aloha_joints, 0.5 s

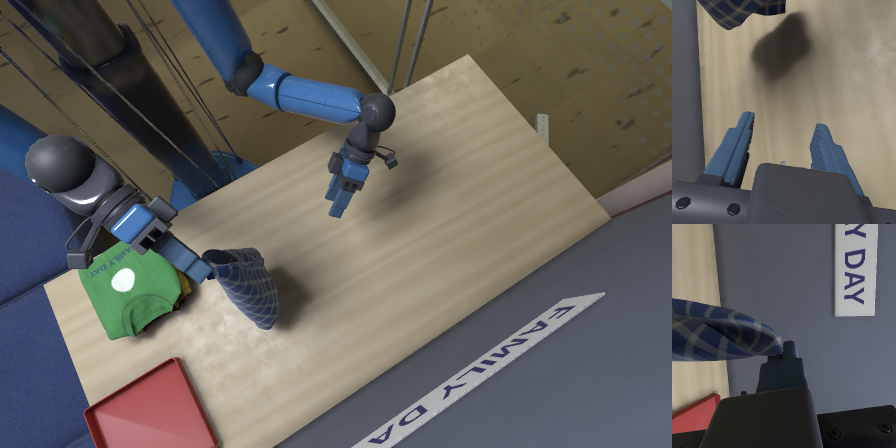R joints -30 11 135 -9 -84 -82, 535 8 451, 83 30 -47, 45 13 88, 2. L joints 31 5 102 45 -107 -139, 472 277 197, 28 -63 -73, -76 31 -57, 55. Torso joints 796. Base. Camera 721 128 993, -25 15 -96, 54 84 0
[0.548, 0.092, 1.773, 0.794, -1.864, -2.418, 0.59, -0.527, 0.187, 2.365, -0.162, -1.474, -1.439, 0.02, 0.796, 0.000, 0.000, 0.000]

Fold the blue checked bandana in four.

[0.560, 0.029, 1.733, 0.932, -1.775, -2.294, 0.56, -0.527, 0.187, 2.365, -0.162, -1.473, -1.440, 0.01, 0.796, 0.000, 0.000, 0.000]
